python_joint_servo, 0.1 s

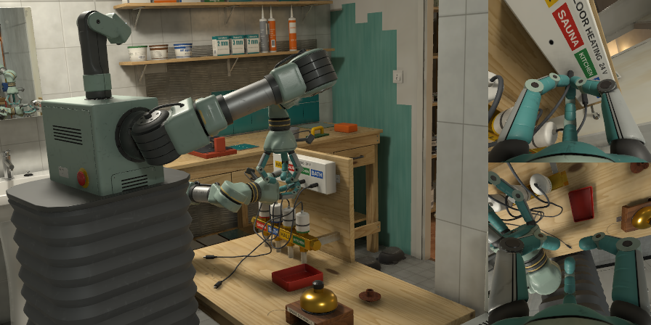R joints 116 37 -117 111 -100 86 9, 461 -181 280, 0 0 -100, -84 -54 0, 33, tips 0 -24 132, 21 12 132, -21 12 133. L joints 49 4 -83 94 -10 -92 -68, 606 -97 233, 99 -14 -3, 3 0 100, 1, tips 0 8 143, 9 -4 144, -7 -2 143. Torso joints 448. Base. Camera -637 -1254 662, 65 73 -20, 74 -67 -6
right.servo_j([2.018, 0.645, -2.050, 1.942, -1.742, 1.506, 0.157])
right.gripper.move(0.033)
right.move_thumb(0.000, -0.024, 0.132)
right.move_index(0.021, 0.012, 0.132)
right.move_middle(-0.021, 0.012, 0.133)
left.servo_j([0.863, 0.074, -1.450, 1.636, -0.181, -1.605, -1.186])
left.gripper.move(0.001)
left.move_thumb(0.000, 0.008, 0.143)
left.move_index(0.009, -0.004, 0.144)
left.move_middle(-0.007, -0.002, 0.143)
torso.move(0.448)
base.move(0.000, 0.000, 0.000)

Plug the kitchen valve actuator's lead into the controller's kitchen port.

right.servo_j([2.018, 0.646, -2.049, 1.944, -1.742, 1.506, 0.159])
right.move_index(0.021, 0.013, 0.132)
left.servo_j([0.861, 0.074, -1.451, 1.638, -0.183, -1.606, -1.186])
left.gripper.move(0.005)
left.move_thumb(0.000, -0.005, 0.136)
left.move_index(-0.012, 0.007, 0.129)
left.move_middle(0.012, 0.007, 0.130)
